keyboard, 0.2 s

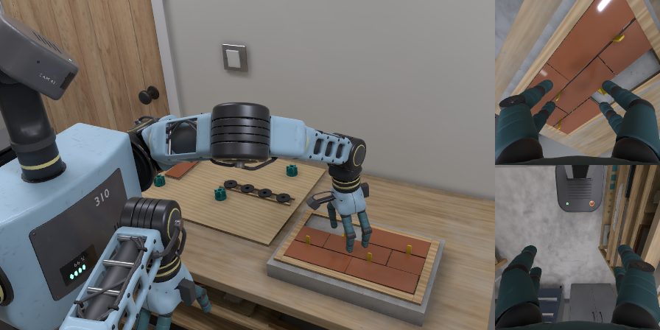R -161 620 526, 0 100 0, 48 0 88, 112, tips 19 -66 131, 19 66 131, -19 66 131, -19 -66 131. L 183 719 864, 8 100 3, -25 -1 97, 69, tips 19 42 131, 19 -43 131, -19 -43 131, -19 43 131. Base. Camera 832, -4 52 86, 100 7 0

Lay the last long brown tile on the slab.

L> a31 f1 w32 q16 j1
